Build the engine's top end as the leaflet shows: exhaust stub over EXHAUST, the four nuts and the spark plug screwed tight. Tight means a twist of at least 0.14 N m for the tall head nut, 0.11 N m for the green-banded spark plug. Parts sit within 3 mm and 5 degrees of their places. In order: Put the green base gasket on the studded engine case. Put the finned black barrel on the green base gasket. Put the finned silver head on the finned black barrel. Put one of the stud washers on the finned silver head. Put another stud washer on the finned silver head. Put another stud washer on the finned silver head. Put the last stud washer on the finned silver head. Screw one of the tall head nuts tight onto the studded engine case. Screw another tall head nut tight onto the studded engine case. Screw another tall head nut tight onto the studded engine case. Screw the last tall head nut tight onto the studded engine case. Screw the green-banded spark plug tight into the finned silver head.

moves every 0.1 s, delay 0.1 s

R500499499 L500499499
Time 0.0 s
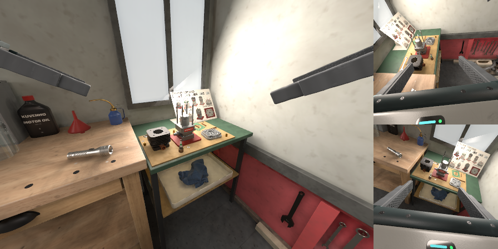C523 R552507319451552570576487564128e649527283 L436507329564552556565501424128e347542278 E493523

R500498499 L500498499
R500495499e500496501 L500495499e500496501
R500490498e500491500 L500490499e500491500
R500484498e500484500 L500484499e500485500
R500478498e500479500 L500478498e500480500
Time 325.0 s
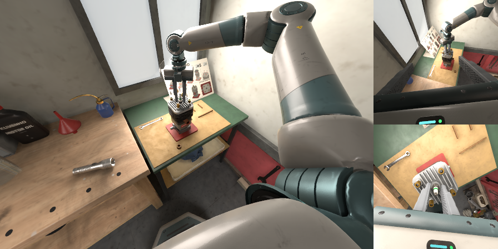C547 R490599387501600500600499491029e569516359 L409498310545552572584501446128e339533235 E476547

R501475499
R501463499
R504459496500500500508
R514461488
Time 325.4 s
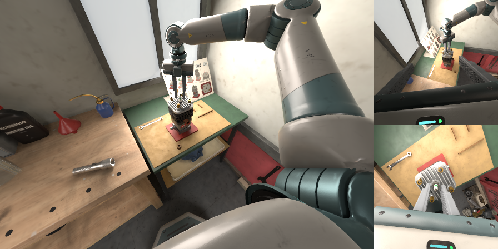C547 R490590387501600500600499491034e569512357 L409498310545552572584501446128e339533235 E476547

R526466478500500500512
R539474468
R546480462500500500509e548491482
R550483459e552493479
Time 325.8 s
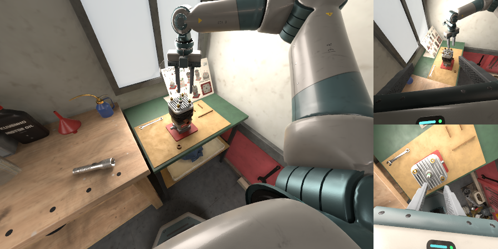C547 R500580379500600501600500491055e581508352 L409498310545552572584501446128e339533235 E476547

R550485459500500500505
R544488463499500500500
R536491470
R523494480
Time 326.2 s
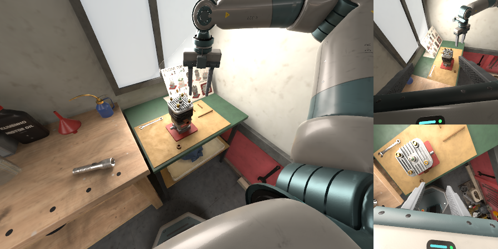C547 R514576367500600501600500491060e597508345 L409498310545552572584501446128e339533235 E476547

hold
hold
hold
hold
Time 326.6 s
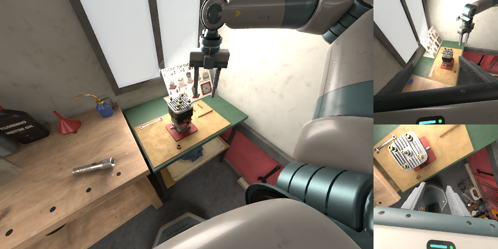C547 R517576365500600500600500491060e600508344 L409498310545552572584501446128e339533235 E476547

hold
hold
hold
hold
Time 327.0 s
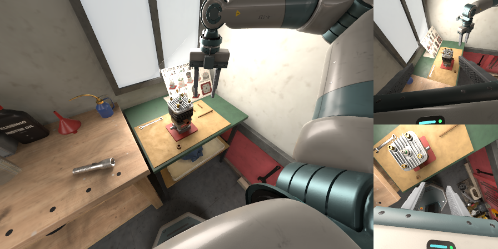C547 R517576364500600500600500491060e600508344 L409498310545552572584501446128e339533235 E476547

hold
hold
hold
hold
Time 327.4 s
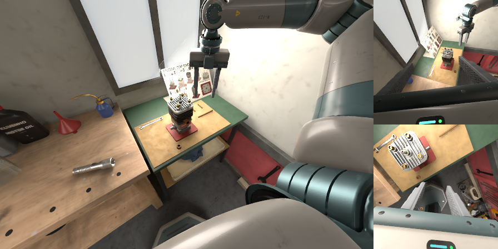C547 R517576364500600500600500491060e600508344 L409498310545552572584501446128e339533235 E476547

done
